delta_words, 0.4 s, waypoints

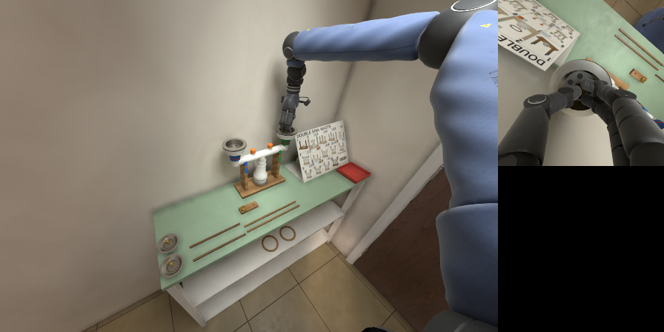R 199 383 804, -1 100 0, -53 0 -85, 0, tips 0 -11 176, 15 9 178, -15 11 178. Base. Head -8 38. Camera 716, 0 62 78, 100 0 0

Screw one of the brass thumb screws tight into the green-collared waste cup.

R down 1 away 1 cw 45t500511495i500491496m500491496 B500500500 E501500
